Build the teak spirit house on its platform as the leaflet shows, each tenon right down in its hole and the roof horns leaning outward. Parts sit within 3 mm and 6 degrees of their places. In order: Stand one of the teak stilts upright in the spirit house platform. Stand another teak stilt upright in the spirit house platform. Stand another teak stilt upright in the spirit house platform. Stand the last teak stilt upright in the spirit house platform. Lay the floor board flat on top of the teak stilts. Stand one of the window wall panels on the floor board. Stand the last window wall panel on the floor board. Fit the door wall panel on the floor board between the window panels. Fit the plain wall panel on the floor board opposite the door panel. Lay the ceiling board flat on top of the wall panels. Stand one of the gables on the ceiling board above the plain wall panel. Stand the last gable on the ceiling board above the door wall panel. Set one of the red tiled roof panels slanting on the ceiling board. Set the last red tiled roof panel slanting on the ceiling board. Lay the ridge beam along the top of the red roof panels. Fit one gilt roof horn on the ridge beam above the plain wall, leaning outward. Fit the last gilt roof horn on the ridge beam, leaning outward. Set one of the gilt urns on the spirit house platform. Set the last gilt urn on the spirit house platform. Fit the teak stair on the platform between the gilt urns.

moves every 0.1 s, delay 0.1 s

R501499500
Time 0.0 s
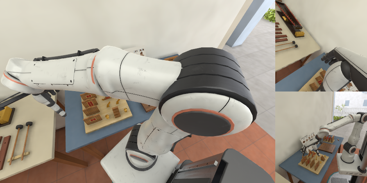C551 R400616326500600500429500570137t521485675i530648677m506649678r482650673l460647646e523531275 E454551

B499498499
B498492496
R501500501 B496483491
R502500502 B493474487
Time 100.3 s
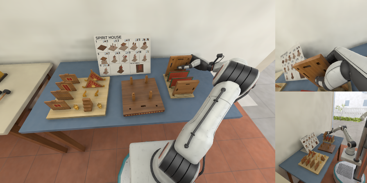C551 R580631418406534494493499600011t521550676i530582678m506583678r482584673l461584655e584567319 E496551

Rt502519494i499490497r500497499l500498500
Rm500495498l500498499
Rl500497499
hold
R499494498
R499489498
R500481499
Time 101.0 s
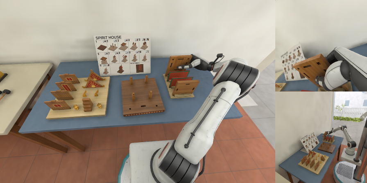C551 R580628418406534494493499600011t521550676i529581678m505583677r482584673l460583655e584567318 E496551

R500477499
R500477499499500499500
R500480499
R499488499
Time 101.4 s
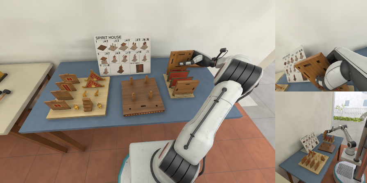C551 R580620418406535493493500600011t522550676i529582679m505583677r482582672l461581655e582563316 E496551

R499494499
hold
hold
R498487499497500500500
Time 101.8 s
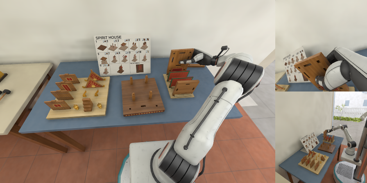C551 R580619418406535493493500600011t522550676i529582679m505583677r482582672l461581655e582563316 E496551

R496473498493500500500
R489461494488500499500
R481460489484499498500t500518494i500488496
R471465484481499497500
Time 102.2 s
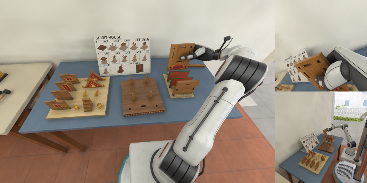C551 R576605415407533487493518598011t522550676i529582679m505583677r482582672l461581655e577556312 E496551

R465478480480499497500
R456489476477499498500
R453499474474498498500
R451507473472498497500
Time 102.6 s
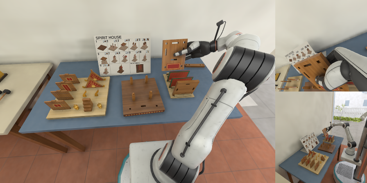C551 R558600405407529476494550586011t522550676i530582679m505583677r482582672l461581655e565546305 E496551

R452512473472498497500
R455514474473498497500
R456515475473497497500
R455517474473497497500
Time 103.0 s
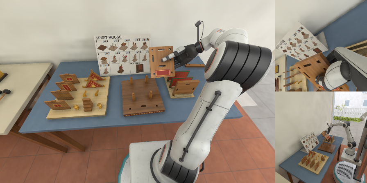C551 R538605394409520465495581558011t522550676i530582679m505583677r482582672l461581655e557542303 E496551

R453519473473498497500
R451521472474498497500
R454523473476498498500
R460528476478498498500
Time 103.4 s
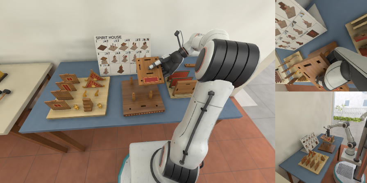C551 R517614382409508458498597523011t522550676i530582679m505583677r482582672l461581655e550541304 E496551

R471532482482498498500
R484533489488498499500
R495528495493499500500
R500516499
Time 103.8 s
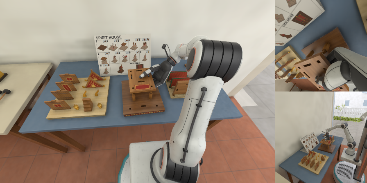C551 R509627377410500456499600503011t522550676i530582679m505583677r482582672l461581655e549545311 E496551

hold
hold
hold
hold
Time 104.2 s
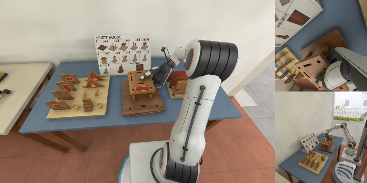C551 R509628377410500456499600503011t522550676i530582679m505583677r482582672l461581655e549545312 E496551

hold
R501499499
Rt499517494i499488495r500499500l501499500
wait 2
R500500499
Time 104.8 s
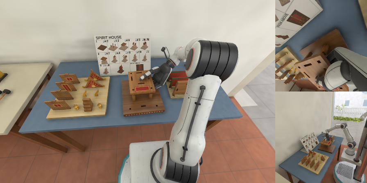C551 R509628377410500456499600503011t522551676i530582678m505583677r482582673l461581655e549545312 E496551

R500502498
R501504498500501499500
R501504498
R500504498
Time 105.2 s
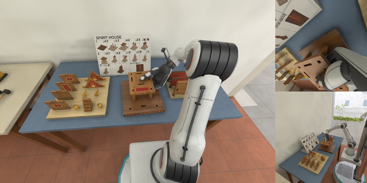C551 R510630377410501457500600503011t522551676i530582678m505583677r482582673l461581655e549545312 E496551

R500504498499500500500
R500504499
R500504499
R500503499501500498500
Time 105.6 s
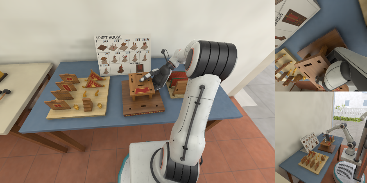C551 R510633377410501457500600502011t522551676i530582678m505583677r482582673l461581655e549546313 E496551

R500501499503500496500
R500500499504500493500
R499499498505501490500
R499499499505501489500
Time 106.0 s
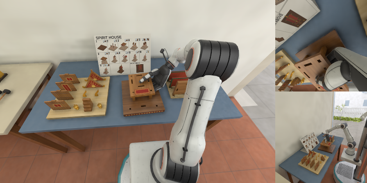C551 R509634377410512457509599507011t522551676i530583678m505583677r482582673l461582655e547543308 E496551

R500501499504500492500
R500503499502500495500
R500504498
R500499499500500500500
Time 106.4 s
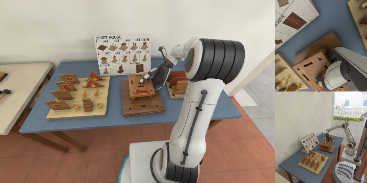C551 R509635377411520459517598511011t521549676i530581678m505582677r482582673l461583656e546541306 E496551

Rt499518495m501497500l500497499
hold
R500499498
hold
